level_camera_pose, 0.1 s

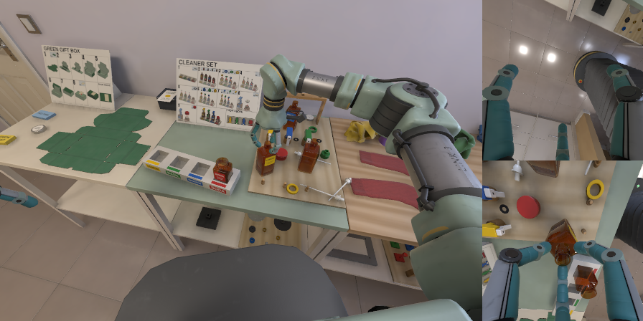R 93 440 489, 0 100 0, -60 0 -80, 42, tips 0 -29 146, 25 15 146, -25 14 147. L -463 313 136, 0 100 0, 79 0 61, 142, tips 0 82 147, 71 -41 147, -71 -41 147. Base. Head -8 47. Camera 589, 0 73 68, 100 0 0
R523610372500600500440500420042t500500500i500500500m500500500 L384578284500600500579500561142t500500500i500500500m500500500 B500500500 E500500

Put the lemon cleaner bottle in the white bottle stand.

R523610372500600500439500420034t500504500i497498500m504498500
